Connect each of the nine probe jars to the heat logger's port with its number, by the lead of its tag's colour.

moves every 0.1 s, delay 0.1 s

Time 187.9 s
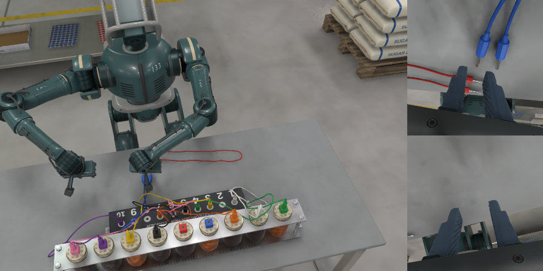C549 R388785446496592540400500491036e333719472 L444798461500587549400500501021e499744486

L500518500
L500512496
L500506493
L500503491
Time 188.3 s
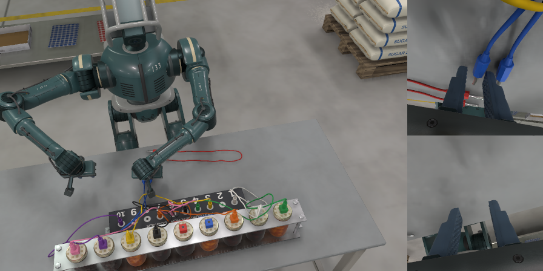C549 R388784446496592540400500490036e333719472 L444805461499587550400500499021e498747486

L500502491
hold
L500501499
hold
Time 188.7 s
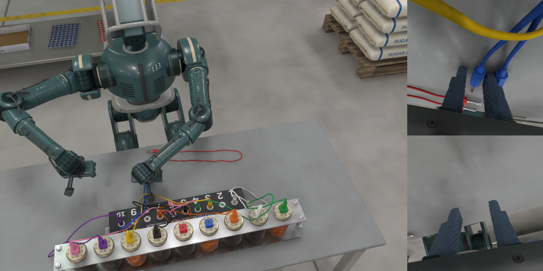C549 R388784446496592540400500490036e333719472 L444806458499587550400500499021e494748486

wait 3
L500500499
L499500499
hold
hold
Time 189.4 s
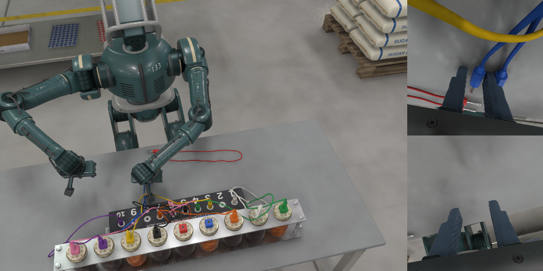C549 R388785446496592540400500490036e333719472 L443806458499587550400500499021e494748486

hold
L500500500500500500478
hold
hold
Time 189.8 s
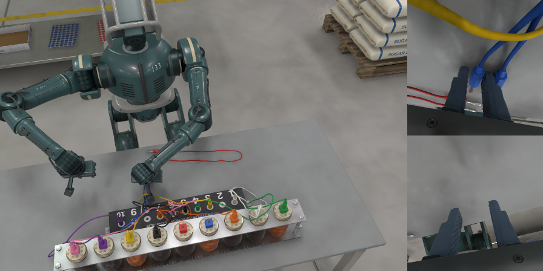C549 R388784446496592540400500490036e333719472 L443806458499587550400500499014e494748485

hold
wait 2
L500494500
L501487499499500500500e503489499
L505481498495502500500
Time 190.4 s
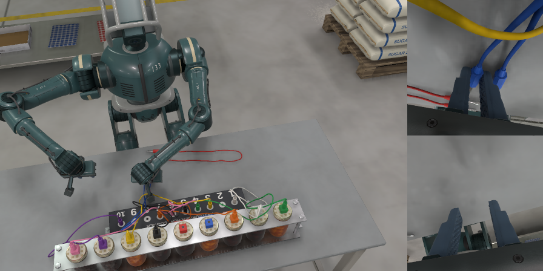C549 R388785446496592540400500490036e333719472 L443804458499587550400500499013e495746485

R502500500 L511479496491504500500
R509500501 L519482493485506500500
R520501501501499500500 L525488490479507501500
R535501501503498500500 L528491489476508502500
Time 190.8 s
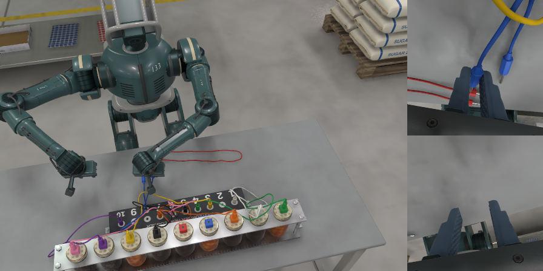C549 R391785446496592540400500490036e336719470 L450796455502595532400500506013e508738488

R548502502503498500500e540497479 L529492488475509503500
R555503502503498500500e547497479 L528492488475509504500
R559502503504498501500e553502480 L528491489475509505500
R559503503504498501500e554505484 L528491489475510505500
